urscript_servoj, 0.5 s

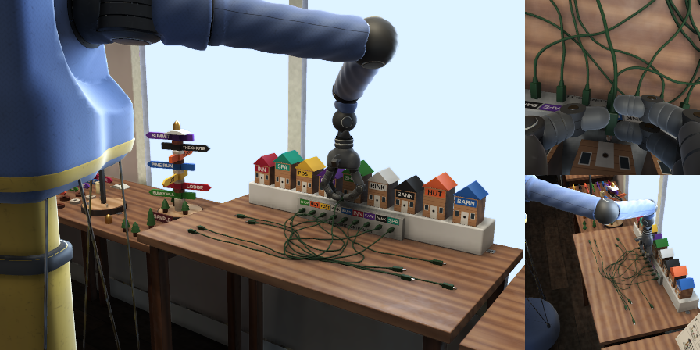R joints 79 60 -100 81 -68 -3 37, 765 -599 107, 2 -1 -100, 29 96 0, 4, tips 0 -15 159, 15 11 160, -15 13 160. Torso joints 886. Base. Camera -1038 -843 649, 93 27 -25, 28 -96 0
servoj([1.3735, 1.0533, -1.7513, 1.4086, -1.1912, -0.0607, 0.6504])
rq_move(249)
set_thumb([0.000, -0.015, 0.159])
set_index([0.015, 0.011, 0.160])
set_middle([-0.015, 0.013, 0.160])
set_torso([0.886])
set_base([0.000, 0.000, 0.0000])

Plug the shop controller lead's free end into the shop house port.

servoj([1.3789, 1.0238, -1.7556, 1.3343, -1.2116, -0.0073, 0.5712])
rq_move(255)
set_thumb([0.000, 0.001, 0.148])
set_index([0.015, -0.002, 0.153])
set_middle([-0.015, -0.002, 0.152])
set_base([0.000, 0.000, 0.0001])
